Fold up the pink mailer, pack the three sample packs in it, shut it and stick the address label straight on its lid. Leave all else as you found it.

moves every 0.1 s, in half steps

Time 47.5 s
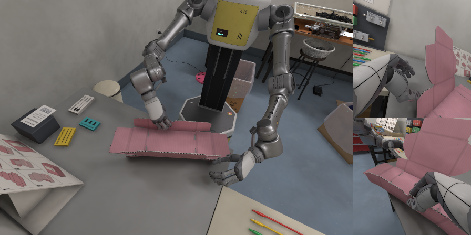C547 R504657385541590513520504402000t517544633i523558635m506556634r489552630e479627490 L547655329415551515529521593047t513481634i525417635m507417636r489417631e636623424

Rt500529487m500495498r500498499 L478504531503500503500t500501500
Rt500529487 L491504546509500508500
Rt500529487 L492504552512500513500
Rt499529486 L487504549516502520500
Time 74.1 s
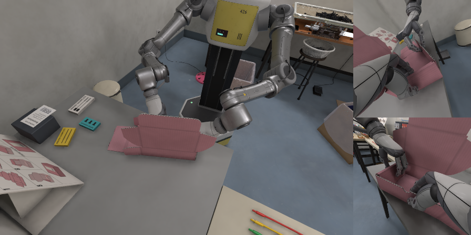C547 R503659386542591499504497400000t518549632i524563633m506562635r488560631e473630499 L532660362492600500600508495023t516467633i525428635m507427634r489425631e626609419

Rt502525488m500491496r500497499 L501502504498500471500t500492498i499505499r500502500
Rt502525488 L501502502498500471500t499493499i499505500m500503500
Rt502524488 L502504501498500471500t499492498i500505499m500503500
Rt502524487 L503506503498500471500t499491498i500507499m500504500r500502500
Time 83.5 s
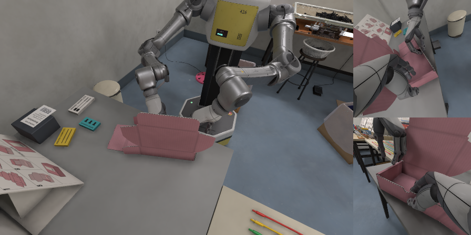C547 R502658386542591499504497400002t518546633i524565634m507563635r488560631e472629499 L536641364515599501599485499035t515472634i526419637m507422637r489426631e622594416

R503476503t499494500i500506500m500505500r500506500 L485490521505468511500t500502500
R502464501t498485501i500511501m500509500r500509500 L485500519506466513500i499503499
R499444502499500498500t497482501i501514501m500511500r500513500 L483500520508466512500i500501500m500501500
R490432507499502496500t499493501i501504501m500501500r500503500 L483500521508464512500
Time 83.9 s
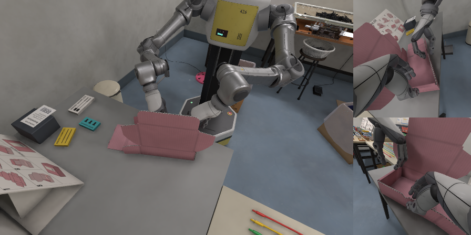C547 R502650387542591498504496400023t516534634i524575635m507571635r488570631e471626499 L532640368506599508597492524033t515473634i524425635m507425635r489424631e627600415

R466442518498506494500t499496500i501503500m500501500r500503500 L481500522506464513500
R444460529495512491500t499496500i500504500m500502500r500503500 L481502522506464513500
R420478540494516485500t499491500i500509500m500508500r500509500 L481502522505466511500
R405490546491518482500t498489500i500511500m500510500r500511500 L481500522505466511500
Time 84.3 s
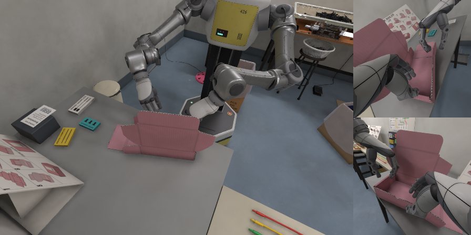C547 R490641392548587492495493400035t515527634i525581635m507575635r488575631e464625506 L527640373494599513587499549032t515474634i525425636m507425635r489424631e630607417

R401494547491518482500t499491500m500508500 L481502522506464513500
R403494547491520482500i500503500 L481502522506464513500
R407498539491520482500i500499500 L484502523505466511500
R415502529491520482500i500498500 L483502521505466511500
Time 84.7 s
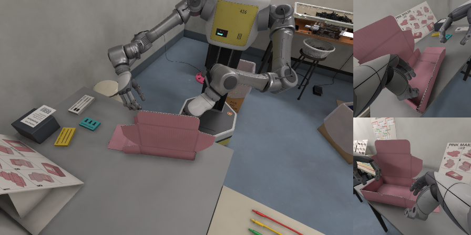C547 R469639401557579477479487403050t513519634i525588635m507583635r488583631e459627521 L522640377482597514571504571032t515474634i525425636m507425635r489424631e630614420

R427508513489522482500i500497500 L483502521506466513500
R437516497489524482500i500497500 L484502523506464513500
R452524478486526481500i500497500 L483502521505464511500
R462530463484528482500i500497500 L481502522505466511500
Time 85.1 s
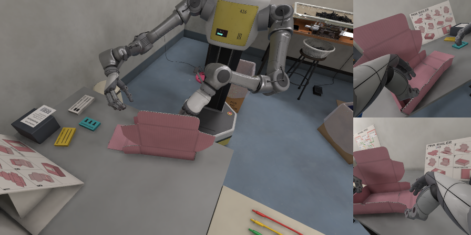C547 R456641401562569463463484408049t513518634i525585635m507583635r488583631e461632525 L518641381470595512552506585032t515474634i525425636m507425635r489424631e627622425

R470534453484528482500 L481502522505466511500e471524521
R477534450485526484500 L483502521505468511500
R486526458487522489500 L489500518505474509500
R492516473492516494500 L493500512504484505500
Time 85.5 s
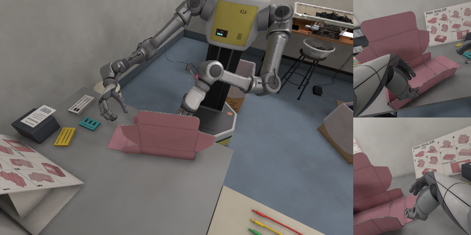C547 R448649389561554442443480420048t513518634i525583635m507583635r488583631e468638519 L513641385459591507526505596032t515474634i525425636m507425635r489424631e622628429

R501506487495508497500 L498498507501492502500
hold
hold
L502498501
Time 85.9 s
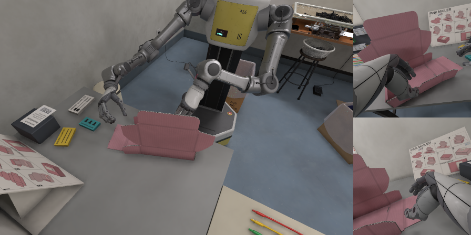C547 R448650387560552439440479423048t513518634i525583635m507583635r488583631e470640517 L512641386458591505523505597032t515474634i525425636m507425635r489424631e620628430

hold
hold
R504496501
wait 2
R502496501 L502500501i500501500
L502510501t501496500i500504500m500504500r500504500
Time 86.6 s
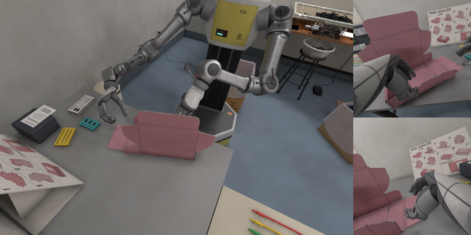C547 R448650387560552439440479423048t513518634i525583635m507583635r488583631e470640517 L512642386458591505523505597032t515474634i525425636m507425635r489424631e620628430

R502496501 L502522501t501495500i500505500m500505500r500505500
L501540502i500505500m500505500r500505500e506508505
L501554502t501496500i500505500m500505500r500505500e513500496
L502556501t501496500i500505500m500505500r500505500e510504499
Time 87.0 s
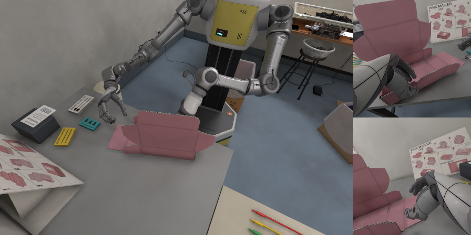C547 R448650387560552439440479423048t513518634i525583635m507583635r488583631e470639517 L512652386459591505523505597020t516468634i525432636m507432635r489431631e622630431

L502546501i500506500m500505500r500505500e502512508
L502528501t501496500i500506500m500505500r500505500e498510507
Lt501496500i500506500m500505500r500505500
L503498503500498500500t501496500i500501500m500505500r500505500
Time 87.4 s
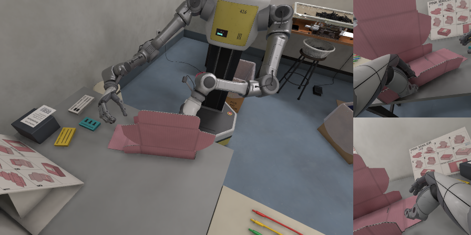C547 R448650387560552439440479423048t513518634i525583635m507583635r488583631e470640517 L512657386459591505523505597009t516463634i525438636m506438636r489437631e623632432

Lt501496501m500506500r500505500
L502498501500502500500t501496500m500506499r500505500
L504498499500504500500t501495500i500499500m500505500r500505500
L509498495500512500500t501494500m500499500
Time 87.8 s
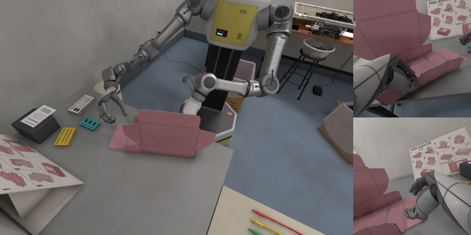C547 R448650387560552439440479423048t513518634i525583635m507583635r488583631e470640517 L512657386459591506525504597003t517459635i525437636m507443636r489443631e624632432

L512498490500524500500t500495498i500504499m500501499r500503500
L515498487502530501500t502484493i499511496m500505497
L517498487502530501500t503475488i498517494m499511495
L517496487500532500500t503471486i497517493m499511495
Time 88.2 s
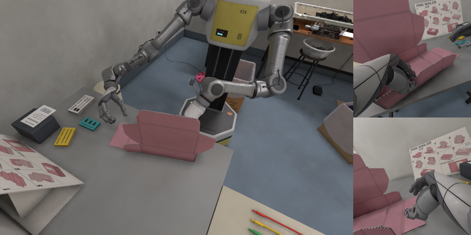C547 R448650387560552439440479423048t513518634i525583635m507583635r488583631e470640517 L515657384462591516545504589000t518456633i526440635m506444635r489445631e629629428

L518496489500532500500t503472487m499510495r500501500
L518498489502532499500t503471486
L517498487502532499500t503472486m499510495
L515496487500532500500t503472486
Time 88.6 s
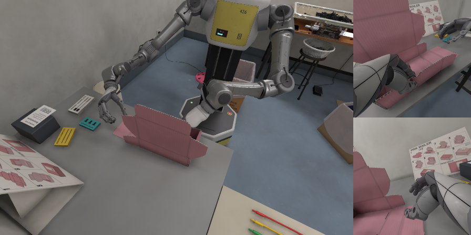C547 R448650387560552439440479423048t513518634i525583635m507583635r488583631e470640517 L518657382466591524563503578000t518456633i525440635m506444635r489446631e633622423

L515496487500532500500t503472487
L517498487502532499500t502472487
L517498487502532499500t502472487e491460484
L516498489500530500500t502472486e483464486
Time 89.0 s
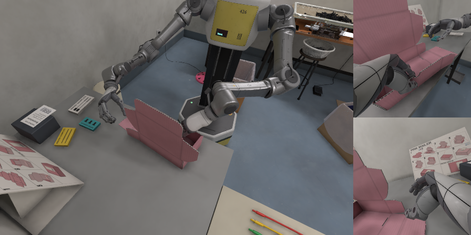C547 R448650387560552439440479423048t513518634i525583635m507583635r488583631e470640517 L521657379474591532581502558000t518456634i525440635m505444635r489446631e634615419

L516498489500530500500t502472486
L516498489502532499500t502472487
L516498489502532499500t502472487
L512500492500528500500t502472487
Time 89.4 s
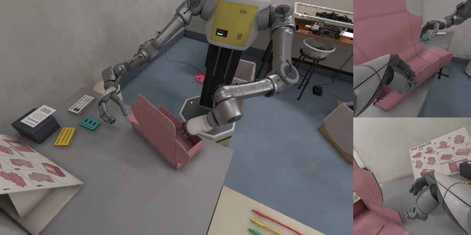C547 R448650387560552439440479423048t513518634i525583635m507583635r488583631e470640517 L524657376482591538592502538000t518456634i525440635m505445635r489446631e628609418

L511504495500522500500t502472487
L508510498499512498500t501472486
L506514500499504498500t501472486i497517492
L506514500t501472486
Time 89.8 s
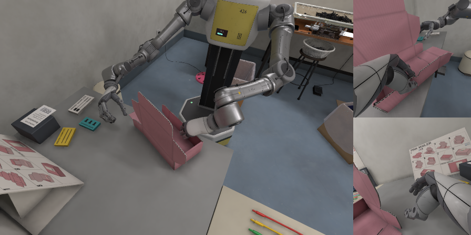C547 R448650388560552439440479423048t513518634i525583635m507583635r488583631e470639517 L525657376485591539595503531000t518455633i524439635m505445635r489446631e624607419

Lt501473487
Lt501473487
Lt501473487
R501500498 Lt500473487
R501510489500496500500 Lt500473487
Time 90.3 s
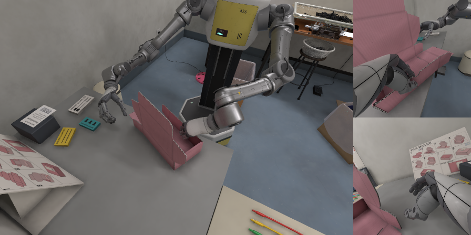C547 R448650387560552439440479423048t513518634i525583635m507583635r488583631e470639517 L525658376485591539595503531000t518455633i523439635m505445635r489446631e623607419

R505522480500494500500 Lt500473487
R521520473500496500500 Lt500473487
R539514468 Lt499473487
R547508468 Lt499473487
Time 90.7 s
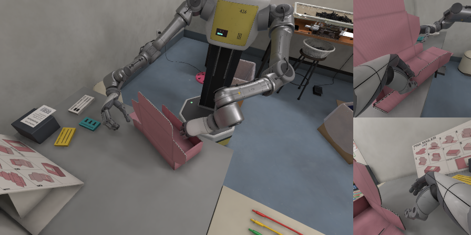C547 R452654382562552441442479421048t513518634i525583635m507583635r488583631e473639511 L525658376485591539595503531000t518455633i523439635m505445635r489446631e623607419

R549508473500500500500 Lt499473487
R546506493501500496500 Lt499473487
R543504512500500492500 Lt498474487
R546504522496498487500 Lt498474487
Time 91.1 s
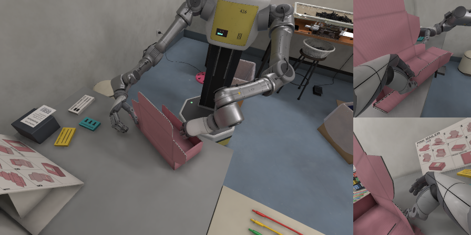C547 R461656380564550441442481421048t513518634i525583635m507583635r488583631e477643512 L524658376485591539595503531000t518455633i523439635m505445635r489446631e623607419

R548504523494498481500 Lt498474488
R548506515494498473500 Lt498474488
R547508503494498466500t500500501i500499500m500498500r500499500 Lt498473488i499517493
R541508490495496468500t500499500i500500501m499500500r500497500 Lt497474488
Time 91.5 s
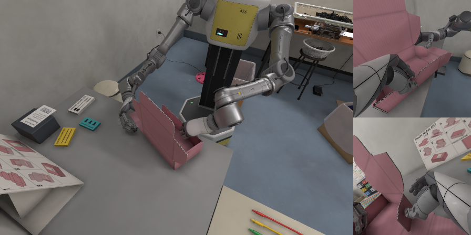C547 R473657383574531440440491421045t514520634i525582635m507582635r488583631e482649516 L524658376485591539595503531000t518455633i524439635m505445635r489446631e623607419

R533508484495496474500t500506500i500497500m500498500 Lt497473487
R529504479496498485500t501515497i500492499m500496499 Lt497473487
R526502476t501519496i499489498m500494499r500496500 Lt497474488
R521500473t502526493i499485497m500491498r500494500 Lt497474488
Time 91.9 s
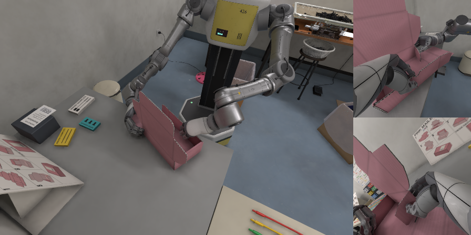C547 R478658378577522441440494420026t516534632i524574634m507577634r488579631e486650511 L525658375485591539595503531000t518455633i524439635m505445635r489446631e623607419

R519500474t501522493i499487497m500491498r500494500 Lt497474488
R516498477t500512497i500491498m500494499r500496500 Lt496474488
R513500482t498507498i499491498m500495499r500495500 Lt496474487m500509495
R512498484t498504499i499491498m500496500r500494500 Lt496474487
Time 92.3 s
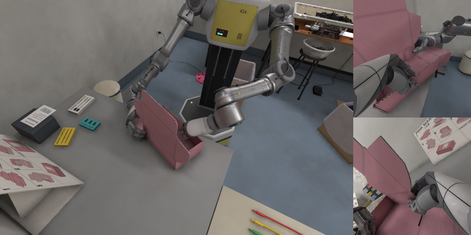C547 R480658373577522440440494420005t518546629i524566632m507569633r488572631e487649507 L525658375485591539595503531000t518456633i524439635m505445634r489446631e623607419

R509498487t498507498i499491498m500495500 Lt496473487
R507498490t498509497i500491498m500496500r500496500 Lt496473488
R505498490t498512496i500490498m500496500r500497500 Lt496473488
R504498493t499514495i499489497m500496499r500497500 Lt496473487
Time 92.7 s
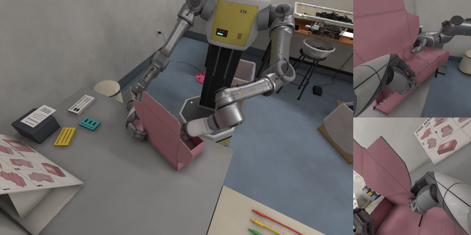C547 R481658371577523440440494420002t518546630i524564633m507565633r488567631e488648505 L525658375485591539595502531000t517456633i524440635m505446634r489446631e623607419

R502498493t499511496i499491497 Lt496473487
R503498497t500504499i499497499m500500499r500501500 Lt496473487
R506498498500500500500t500500499i500501500m500502500r500502500 Lt495473487
R505498503t500499499r500503500 Lt495473487
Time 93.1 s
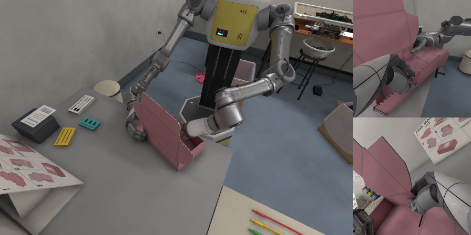C547 R481658371577522440440495420004t518545630i524565634m507565633r488567631e488648504 L525658375485591539595503532000t518456633i524439635m505446634r489446631e623607419

R506498507i500501499m500502500r500503500 Lt495473488
R507498508t500499500i500501499m500502500 Lt495473487
R505500511i500499499 Lt495473487
R502500514t499497500i500501500m500503500r500504500 Lt495473487
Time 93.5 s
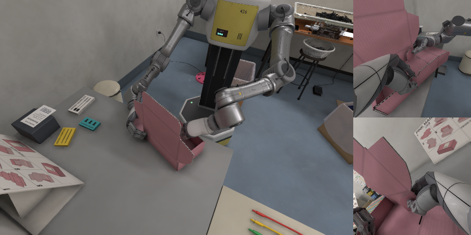C547 R481658373577523440440495420010t518543630i524569633m507569633r488570631e488649506 L525658375485591539595502531000t517456633i524440635m505446634r489446631e624607419

R497500520t497486503i500508501m500509501r500509500 Lt495473487
R494500523t496478503i501514501m500513501r500511500 Lt494473487
R491498526t497484503i501507501m500505501r500502500 Lt494473487
R484498532i501504501m500502501r500501500 Lt494473487
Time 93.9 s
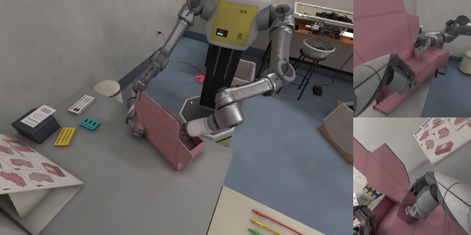C547 R479658378577523440440495420040t514523633i525581635m507579635r488578631e487651510 L525658375485591539595502531000t518456633i524440635m505446634r489446631e623607419

R478498540t499497501i500501501m500501501r500502500 Lt494473488
R473498550i500501500 Lt494473488
R472494554i500499500 Lt494473488
R475494549 Lt493473487m501507496
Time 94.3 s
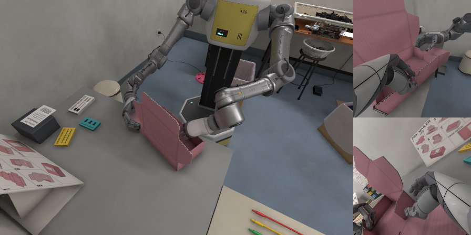C547 R473657388577523440440495421043t514521634i525581635m507580635r488581631e483653520 L525658375485591539595502531000t517456633i524440635m505446634r489446631e623607419

R484494538 Lt493473487
R492494521 Lt493473488
Lt493473488m499507497
Lt493473488
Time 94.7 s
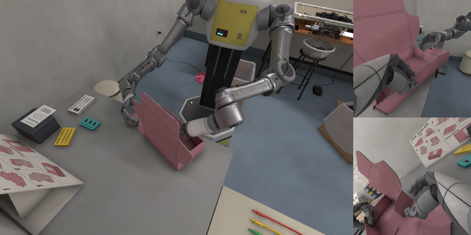C547 R471657392577523440440495420043t514521634i525580635m507580635r488581631e482653524 L525658375485591539595503531000t517456633i524440635m507445634r489446631e623607419

Lt493473488
Lt493473487
Lt493473487
R502500499 Lt493473487
R500502500 Lt493473487
R500500500 Lt493473487
